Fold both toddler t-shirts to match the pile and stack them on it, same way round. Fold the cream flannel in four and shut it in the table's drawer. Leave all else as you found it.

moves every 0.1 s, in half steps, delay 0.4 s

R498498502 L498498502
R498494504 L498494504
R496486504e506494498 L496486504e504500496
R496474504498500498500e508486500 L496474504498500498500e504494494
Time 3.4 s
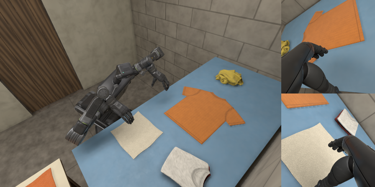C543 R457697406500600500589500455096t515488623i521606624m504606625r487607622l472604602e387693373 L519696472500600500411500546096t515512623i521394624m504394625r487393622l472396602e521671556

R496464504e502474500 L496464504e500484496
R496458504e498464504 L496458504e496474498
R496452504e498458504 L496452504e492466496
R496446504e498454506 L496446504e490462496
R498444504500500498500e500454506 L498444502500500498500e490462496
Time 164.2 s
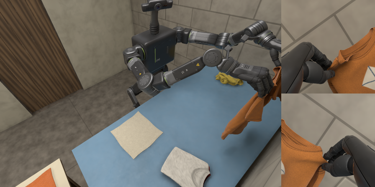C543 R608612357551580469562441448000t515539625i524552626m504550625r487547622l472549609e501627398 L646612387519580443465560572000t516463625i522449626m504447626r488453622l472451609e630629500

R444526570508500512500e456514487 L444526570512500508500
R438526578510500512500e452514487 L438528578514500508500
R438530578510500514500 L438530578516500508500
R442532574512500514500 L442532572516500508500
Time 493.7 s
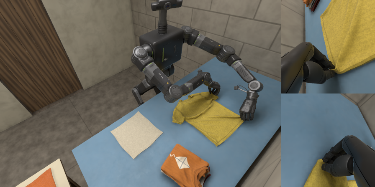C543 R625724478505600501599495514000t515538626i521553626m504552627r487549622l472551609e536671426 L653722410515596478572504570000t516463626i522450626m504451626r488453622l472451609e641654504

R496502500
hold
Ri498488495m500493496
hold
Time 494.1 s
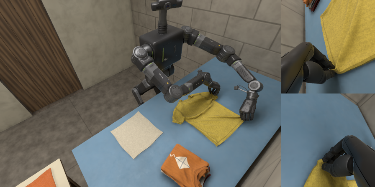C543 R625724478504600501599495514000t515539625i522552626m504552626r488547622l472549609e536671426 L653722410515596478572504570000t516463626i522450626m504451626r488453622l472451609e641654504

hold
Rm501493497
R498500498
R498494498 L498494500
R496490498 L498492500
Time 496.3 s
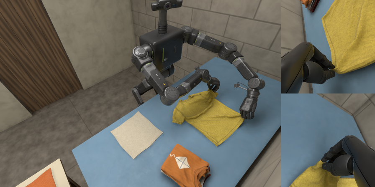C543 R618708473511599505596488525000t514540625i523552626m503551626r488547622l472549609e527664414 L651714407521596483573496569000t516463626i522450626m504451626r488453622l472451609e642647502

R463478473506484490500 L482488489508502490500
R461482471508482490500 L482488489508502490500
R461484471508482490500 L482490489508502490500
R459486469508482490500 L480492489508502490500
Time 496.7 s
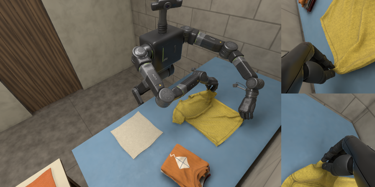C543 R612703468517598510592481533000t514540625i523552626m503551626r488547622l472549609e519661407 L648712406528595487572488568000t516463626i522450626m504452626r488453622l472451609e641644500

R459490469506482490500 L480494489508502488500
R459494469506482490500 L482494489508502488500
R459496469508482488500 L482496489508502488500
R461498469508482488500 L482498489508500490500
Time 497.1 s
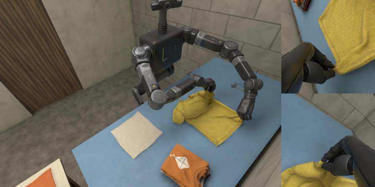C543 R604700463522596517586473543000t514540625i523552626m503551626r488547622l472549609e507657401 L645711403534594492572480566000t516463626i522450626m504452626r488453622l472451609e638641495

R463502469506482490500 L482500491508500490500e479486473
R465506471506482490500 L482500491508502490500
R463510473506484490500 L484500491508502488500
R465510475506484490500 L484502491506502490500
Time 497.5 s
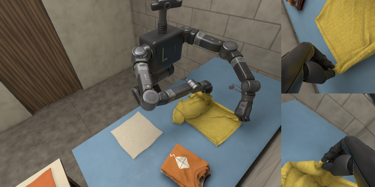C543 R596699456527593524578464552000t515540625i523552626m503551626r488547622l472549609e496653398 L642710401542591496571470564000t516463626i522450626m504452626r488453622l472451609e635639490

R467512477506484492500e464534515 L486504490506500490500
R471516479506486492500e468530515 L488506494506500492500
R475518481504488492500e474526515 L488508494506502492500
R477520483504488492500e478526515 L490508496504502492500
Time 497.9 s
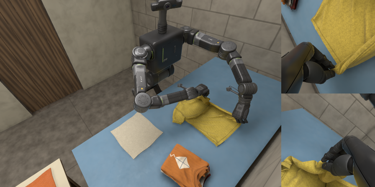C543 R590701451531590531569457558000t515540625i523552626m503551626r488547622l472549609e486659399 L639711399548588500569462562000t516463626i522450626m504452626r488453622l472451609e631637485

R480520485504488494500 L490508496504500494500
R480522487504490496500 L490508496504500496500
R484522491502492496500 L492510496504500496500
R486522490502494496500 L494510498502502496500
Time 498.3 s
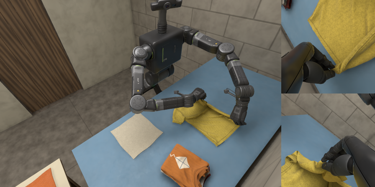C543 R584704447533587537560451563000t515540625i523552626m503551626r488547622l472549609e481664402 L637712397553585503567456560000t516463626i522450626m504452626r488453622l472451609e626637482

R488524492502494496500 L496508500502502496500
R492522494 L496508500502500496500
R494520496500496498500 L496508500
R494520498 L496508500
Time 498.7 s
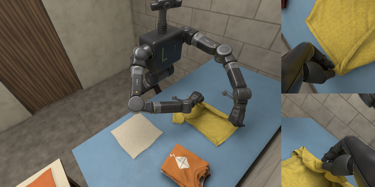C543 R581709444533585540555448565000t515540625i523552626m503551626r488547622l472549609e478668404 L635715396556583505566452559000t516463626i522450626m504452626r488453622l472451609e623639479

R496518498 L498506502500500498500
R498518500500498500500 L498506502
R498514500 L498506502
R498514502 L498504502
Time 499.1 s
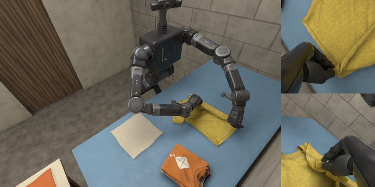C543 R579713443534584542552446566000t515540625i523552626m503551626r488547622l472549609e478671406 L635717396557582506565451558000t516463626i522450626m504452626r488453622l472451609e620640478

R500510502 L500502502
hold
hold
R500500502
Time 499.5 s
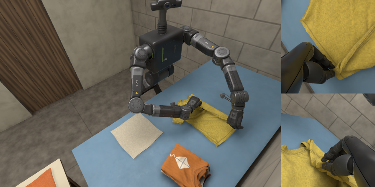C543 R579717442533584543552446566000t515540625i523552626m503551626r488547622l472549609e478673407 L634718396558581506564450558000t516463626i522450626m504452626r488453622l472451609e619641477

L500498504
hold
hold
hold
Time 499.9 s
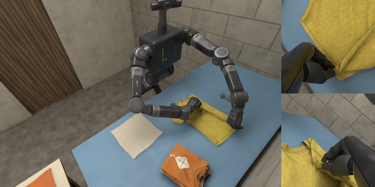C543 R579718442533584542552446566000t515540625i523552626m503551626r488547622l472549609e478673407 L634719396558581506564450558000t516463626i522450626m504452626r488453622l472451609e619641477

R502496504
hold
R502496504 L500496504
R502498504
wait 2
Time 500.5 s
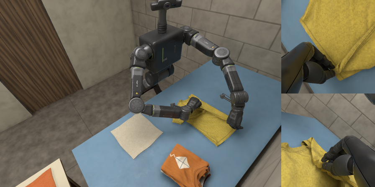C543 R579718442533584542552446566000t515540625i523552626m503551626r488547622l472549609e478673407 L634719396558581506564450558000t516463626i522450626m504452626r488453622l472451609e619641477

hold
R500498502496500502500m501494497 L500498504498500504500
R500498502492502504500t502511495i498496498m501500498r499506501l499506501 L500498504494500508500t501487495i499503498m500499498r499494501l499494501
R500496504488502508500t501492499i498512501m500515500r499517501l498519502e506476484 L500498504490500510500t500505499i499487501m500484500r499483501l498485502
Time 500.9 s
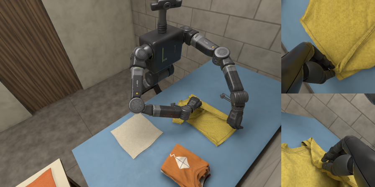C543 R579718443533584542552446566000t515540625i523552626m503551626r488547622l472549609e479673407 L634719396558581506564450558000t516463626i522450626m504452626r488453622l472451609e620641477

R500496504486502512500t500477500i500523500m500527501r500526500l499526501 L500498506488500512500t499519499i500477501m500471502r500473501l500474500
R500494504484502512500t500474500i499521500m500522500r500524499 L500498506486500514500t499523499i499474499m500477500r500479500
R500496502484504512500t500482500i499516499m500513499r501515499l500513499 L502498506486500514500t500517500m500486499r501490499
R500496504484502512500r501507499l502507499 L500500506486500514500i500492499m500495498r501493498l501492499
R500498504484502512500i500503499l502504499 L500500506486500514500
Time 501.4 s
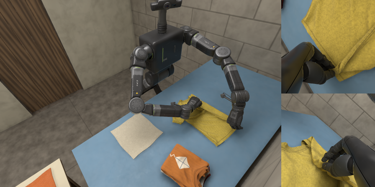C543 R579718443530588537554452569005t515538624i522558626m504560626r487558623l470561611e479669405 L634719396554584503567456560005t516464624i521445627m504442626r487442623l470440611e624642480

R500498504486502510500r500501500 L500500506488500512500
R500496502488502508500 L502496504490500510500r500499500
hold
R500498502
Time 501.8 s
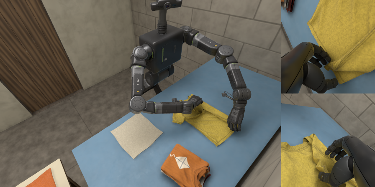C543 R579718442523593528559464572047t515516624i521578626m504578626r488578622l471579610e482664402 L634719396545589495571468563047t515484625i521422625m504423626r488424622l472421610e629643486

hold
hold
hold
hold
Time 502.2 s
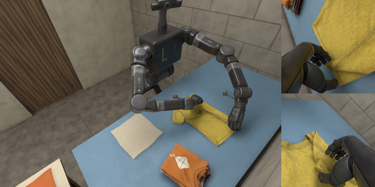C543 R579718442518596521562472573048t515515624i521578625m504578626r488578622l473580609e483662400 L634719396540591490572476565047t515485625i521422625m504422625r488422621l472419609e631645488

R496498500496502504500 L496500500496500502500
R492498496492502506500 L492500498494500504500
R490498492490502508500 L490500496492498508500
R490500490490504510500 L488498494492498510500
R488500490488504512500e506472488 L488500492490498510500
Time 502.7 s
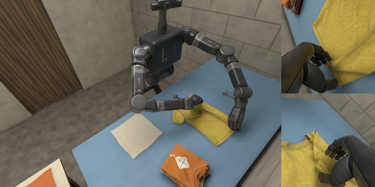C543 R579718442518596521562473573048t515515624i521578625m504578626r488578622l473580609e483662400 L634719396539591490572476565047t515485625i521422625m504422625r488422621l472419609e631645488

R486500488486504512500 L486500492488498510500
R484500487484504512500 L484502492488498512500
R482500487484504514500 L484500492486496512500
R482498485482504515500 L482500491486496512500e502512508
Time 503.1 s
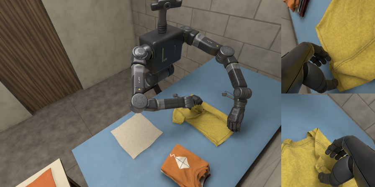C543 R576718440511598514565482574048t515515624i521578625m504578626r488578622l473580609e484658399 L631720394534593485573484567047t515485625i521422625m504422625r488422621l472419609e632647489

R481498483482506515500 L480498491486496512500
R479498483484506514500 L478498487486496512500
R477498483484506514500 L476498487486494514500
R477498481486504514500 L474498487484494514500
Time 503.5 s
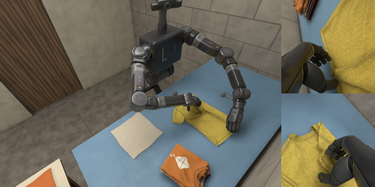C543 R573719436502600503568496573048t515515624i521578625m504578626r488578622l473580609e484652397 L628720392526594478572496569047t515485625i521422625m504422625r488422621l472419609e633650491

R477498481486504514500 L476498487484494512500
R479496481486504512500 L480498491484494512500
R481496483488504510500 L482498495488494512500
R481494483494504506500 L488494500492494510500
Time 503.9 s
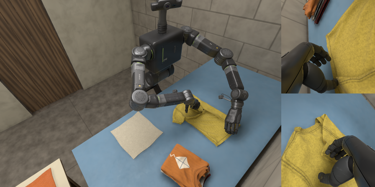C543 R568719432492599493571510570048t515515624i521578625m504578626r488578622l473580609e485648396 L623720389518594470569509571047t515485625i521422625m504422625r488422621l472419609e632654493

R483490483500504500500 L490492504498496506500
R483486483504502496500 L492486506502498504500
R485482482504502496500e472486499 L490482506504498504500
R485478482504502496500 L492478508504498504500
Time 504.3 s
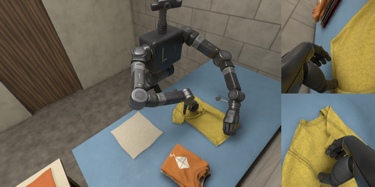C543 R564718428485598486572520567048t515515624i521578625m504578626r488578622l473580609e484646395 L619720387512592463565520573047t515485625i521422625m504422625r488422621l472419609e632657495

R490474484 L490476510502498504500
R492474484504502496500 L492474510502498504500
R494472486 L490472510502498504500
R492472486502504498500 L490472512504498504500e514472504
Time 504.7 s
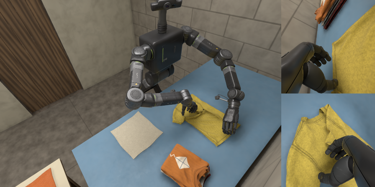C543 R561715424488599489573517566048t515515624i521578625m504578626r488578622l473580609e478644395 L617718388510593465563521575047t515485625i521422625m504422625r488422621l472419609e634655495

R494470488502502498500 L490472512e514470504
R494474490502502498500 L492474512502498504500
R498474492502502498500 L492476510
R500478494502502498500 L494478510502498502500
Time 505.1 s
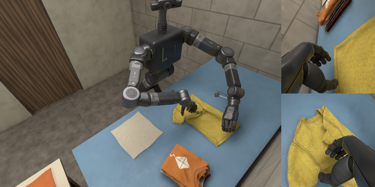C543 R559710421490599491575514565048t515515624i521578625m504578626r488578622l473580609e474642395 L615713389508594467562521576047t515485625i521422625m504422625r488422621l472419609e637651496

R500480496 L496482508
R498488498 L496488506502500502500
hold
hold
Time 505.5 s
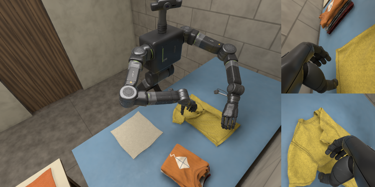C543 R558705419491599493576512564048t515515624i521578625m504578626r488578622l473580609e471640395 L614708391507595468560521577047t515485625i521422625m504422625r488422621l472419609e639646497

hold
R500496498500500498500t500506500i500495500m500494500r500495500l500496500 L502494512502502500500t500494500i500505500m500505500r500505500l500504500
R500494492 L505490520504504500500
R500494488i500495500m500494500r500495500l500496500 L509484526506506500500i500505500m500505500r500505500l500505500
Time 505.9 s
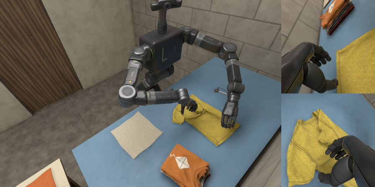C543 R558704418491599493576511564048t515515624i521578625m504578626r488578622l473580609e471639395 L613707392506595469560521577047t515485625i521422625m504422625r488422621l472419609e639645498

R500494488500500498500t500504500i500496500m500495500r500495500l500496500 L507484530508506502500t500495500i500505500m500505500r500505500l500505500
R500492484502502498500t500504500i500496500l500496500 L509484532508506502500t500497499i500502500m500501500l500505500
R499492482502502498500t500504499i500498500m500498499l500496500 L507484534508508502500t500491498i500505499m500502499
R499492480t500501500i500499500r500499500l500498500 L509482536510510500500t500499500i500501500m500501500
R499492480500500496500t500503500i500499500m500499500 L507482538512510500500t500495499i500504499m500503499
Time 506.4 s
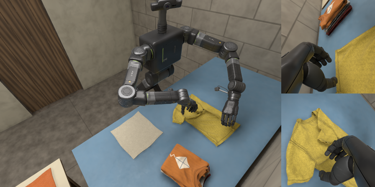C543 R558704416492599493576510564036t515521625i521573625m504572626r488573622l472576609e470639395 L614705395506596472563518576036t515479625i521427625m504427625r488427621l472424609e641644500

R499492480t500508499i500496500m500498500 L505482540512510502500t499502501i500500501m500501501
R499492480500502496500t500502500i500499500m501500500 L503482542512510502500m500501500e510484512
R501492478t500498500m500501500 L501482542514510502500e510478514
R503492476500502496500 L499482542514510502500t500501500i500499500
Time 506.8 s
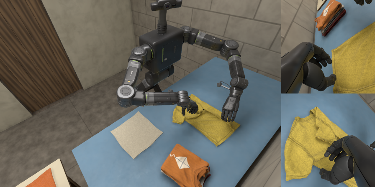C543 R558702412494600494577509564030t515524624i521570625m504569625r488570622l472572609e468639396 L616703402504598478567514573028t515474624i521431625m504430625r488431621l472428609e644642504

R503492476 L497486542514512502500
R503492474500500496500e500496500 L493486542514512502500
R505492476502500496500e504492498 L487488540516512502500
R507494474502502496500e502500500 L481490539516512502500
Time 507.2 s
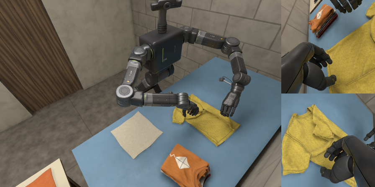C543 R558701407496600494577506563028t515526624i521568625m504569625r488570622l472572609e467639396 L617699411502599488572507569028t515475624i521431626m504431625r488431621l472428609e646638507

R507494476500502496500e504504500 L473494539514508502500
R507494476500500496500e504504500 L469492539510502500500
R511494476500500496500e510502498 L463494543508500500500
R513496476502502496500e512502498 L461494547506498500500
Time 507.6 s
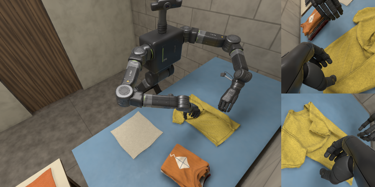C543 R559700402499600495578504563029t515525624i521569625m504569625r488570622l472572609e468639396 L615697418500600496577502564029t515475624i521431626m504431625r488431621l472428609e647636508

R515496478500502496500 L458496549506498500500
R515498478500502496500 L458494549506498500500
R517498477498502496500 L456496549506498500500
R519498477498502496500 L455496545506498500500
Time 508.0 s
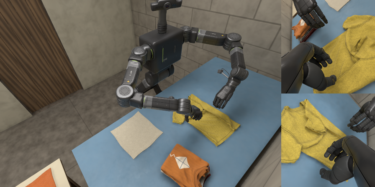C543 R561700397501600496578502562029t515525624i521569625m504569625r488570622l472572609e469639395 L609697426500600503578498562029t515475624i521431626m504431625r488431621l472428609e649633511

R521500479498502496500 L457496541508498500500e502480504
R523502479 L461496535508498500500
R523502477498502498500 L465498527506496500500
R523502477498502496500 L467500521504494500500
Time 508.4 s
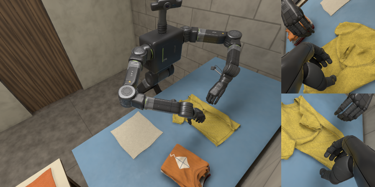C543 R565699392504600496579499561029t515525624i521569625m504569625r488570622l472572609e472640395 L600696436501600507577495564029t515475624i521431626m504431625r488431621l472428609e651630515

R523502479496502496500 L462500511502490500500
R525502479496502496500 L456502501500488500500
R525502479 L448504492500488500500
R525504479498502496500 L444506486500488500500
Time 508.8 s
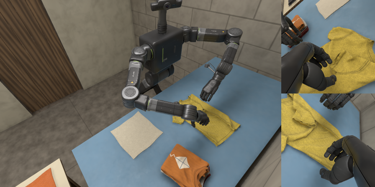C543 R569700387506600495580499560029t515525624i521569625m504569625r488570622l472572609e477642395 L593696442501599512575492565029t515475624i521431626m504431625r488431621l472428609e651627515

R525504481498502496500 L439508480500488500500e474490447
R523504481e524500501 L437508476500486500500
R523504483498502498500 L437508474500486500500
R521502483498502496500 L441508472498488500500
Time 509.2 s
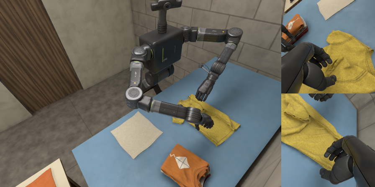C543 R574701382508599493581498559029t515525624i521569625m504569625r488570622l472572609e482643394 L584697442500599512570491571029t515475624i521431626m504431625r488431621l472428609e648626509

R522506485498502496500 L445510472498488500500
R522506487 L449510472498488502500
R522506489498502498500 L455510473496488500500
R522506489 L459510475494490500500
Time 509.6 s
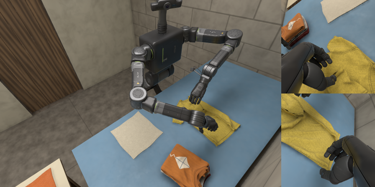C543 R579702378510599492581497558029t515525624i521569625m504569625r488570622l472572609e487644395 L572699436499599513563490577029t515475624i521431626m504431625r488431621l472428609e642625498

R522508491496502498500 L463510477492492500500
R522510493 L463514479492492500500
R520512493 L467514479492490498500e473520473
R518512493 L467514479492490498500e475516475
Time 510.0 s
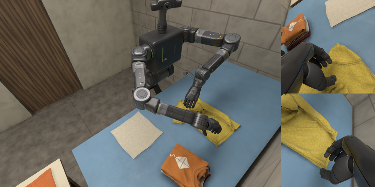C543 R583704375512599491582496557029t515525624i521569625m504569625r488570622l472572609e492645395 L562701430498599511557492582029t515475624i521431626m504431625r488431621l472428609e636627490

R518512495 L467514481492492500500
R518512495498502498500 L469516483492494500500
R518510497 L471514481492492500500
R518510497 L473514483494492500500
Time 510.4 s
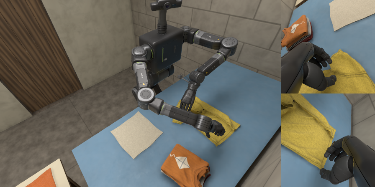C543 R587707373512599490582496557029t515525624i521569625m504569625r488570622l472572609e497647396 L555704425498600506552496585029t515475624i521431626m504431625r488431621l472428609e630631485

R516510500 L476514485494494500500
R516510500 L478514485494494498500
R514510500498500498500 L478512487494494498500
R512508500 L480510489496494500500
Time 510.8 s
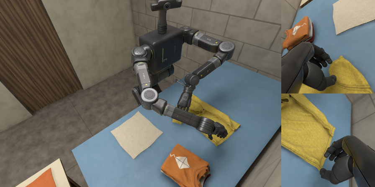C543 R591709371513599489583495556029t515525624i521569625m504569625r488570622l472572609e501649397 L549708421498600501547500588029t515475624i521431626m504431625r488431621l472428609e626637481

R510508500 L482510491496496500500
R510506502 L486508490496496500500
L492504494
hold
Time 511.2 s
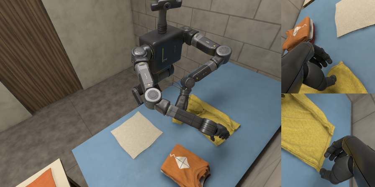C543 R594712371513598489582495556029t515525624i521569625m504569625r488570622l472572609e505650398 L544711417498600498544503590029t515475624i521431626m504431625r488431621l472428609e621641478

hold
hold
R500504502 L500506504
R502512502 L500514502
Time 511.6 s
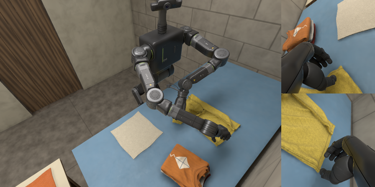C543 R595713370514598489582495556029t515525624i521569625m504569625r488570622l472572609e507651399 L542712415498600496542504591029t515475624i521431626m504431625r488431621l472428609e619644477

R502522504500502500500 L500524502
R502526504 L498528500e492514498
R500530504 L498532502
R502526504498500500500 L498532502498502500500
R502524504 L498528502
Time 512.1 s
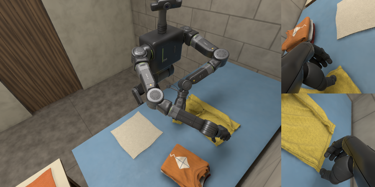C543 R596715370514598488583495556029t515525624i521569625m504569625r488570622l472572609e508652400 L542714415498600496542504591029t515475624i521431626m504431625r488431621l472428609e619646478

R502518504 L498522502
hold
R500500502 L500502502
R500498502
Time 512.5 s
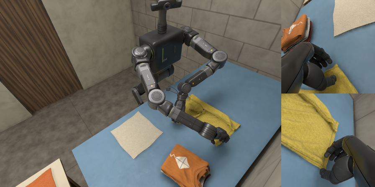C543 R596721370513598488583495556029t515525624i521569625m504569625r488570622l472572609e509655401 L541721415498600496542505590029t515475624i521431626m504431625r488431621l472428609e617650478

hold
hold
hold
R500500502 L500500502
L500502502
